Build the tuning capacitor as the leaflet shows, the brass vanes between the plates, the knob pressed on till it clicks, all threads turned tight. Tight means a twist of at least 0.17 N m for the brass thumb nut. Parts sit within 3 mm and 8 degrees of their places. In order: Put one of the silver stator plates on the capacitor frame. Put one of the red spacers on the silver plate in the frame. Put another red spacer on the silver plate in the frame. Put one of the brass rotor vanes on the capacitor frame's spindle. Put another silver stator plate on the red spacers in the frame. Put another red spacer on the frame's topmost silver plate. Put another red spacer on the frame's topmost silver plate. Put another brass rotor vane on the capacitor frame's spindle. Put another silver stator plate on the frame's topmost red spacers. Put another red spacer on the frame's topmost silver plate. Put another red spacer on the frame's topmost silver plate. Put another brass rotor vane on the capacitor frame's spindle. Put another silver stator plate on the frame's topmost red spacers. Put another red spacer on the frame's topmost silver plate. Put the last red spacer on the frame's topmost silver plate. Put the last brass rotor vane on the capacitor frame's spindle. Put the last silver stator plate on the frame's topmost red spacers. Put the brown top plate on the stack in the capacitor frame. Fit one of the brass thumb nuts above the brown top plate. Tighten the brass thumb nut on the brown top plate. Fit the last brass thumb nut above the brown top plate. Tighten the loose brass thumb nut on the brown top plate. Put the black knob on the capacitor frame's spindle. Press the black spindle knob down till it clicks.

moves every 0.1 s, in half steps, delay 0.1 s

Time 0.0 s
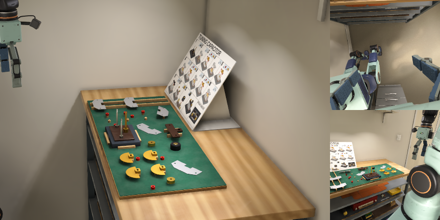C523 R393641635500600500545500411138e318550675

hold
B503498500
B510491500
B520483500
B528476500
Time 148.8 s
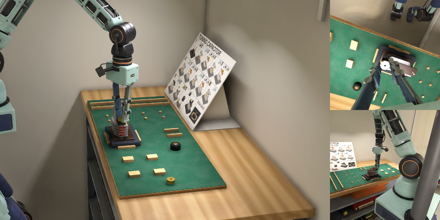C523 R473684676499600500439500579024e406569709

R502500501498598499500
R504500501498554499500
hold
hold
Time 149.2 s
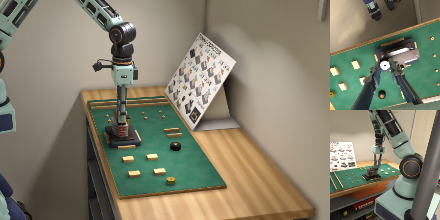C523 R473684676499600500481500598024e406572714

R500500500500500500500
hold
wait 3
R500500500500500500510
R500500500500500500509
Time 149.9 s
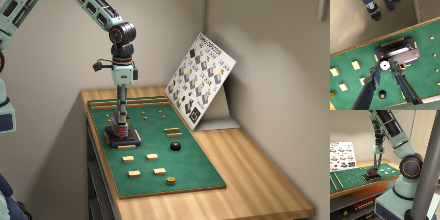C523 R473684676499600500481500598024e406572714

hold
hold
R500500500500476500500
R502500501500434500500
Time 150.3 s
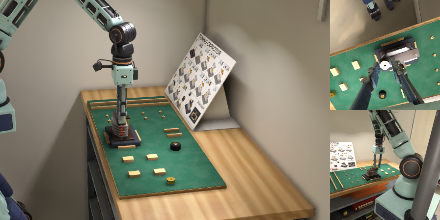C523 R473684676499600500479500598033e406571713

R502500501501404498500
R502498499500396500500
R500498500500396500500
R500500500500394500500
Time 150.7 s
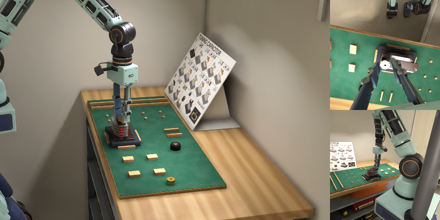C523 R473684676500600499421500562033e405567705

R500500500502394501500
R500500500502394501500
R500500500500394500500
R498500499500396500500
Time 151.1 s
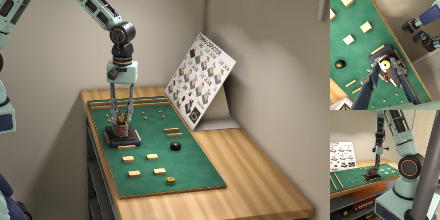C523 R473684676500600500401500487033e405563698

R500500500500396500500
R500500500502394501500
R499500502501394502500
R500500500500394500500
